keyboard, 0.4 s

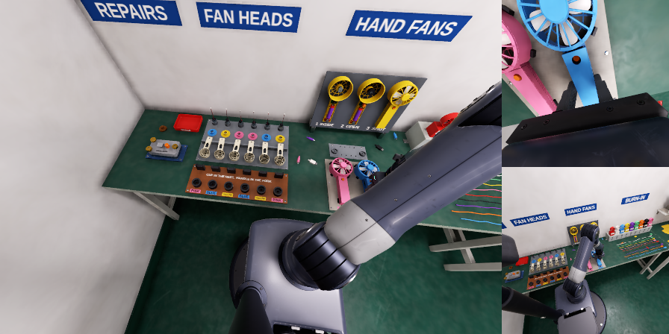R 501 702 286, 0 100 0, 99 0 -12, 35. Base. Camera 743, 0 87 50, 100 0 0

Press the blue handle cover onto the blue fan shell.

> d1 f8 x6
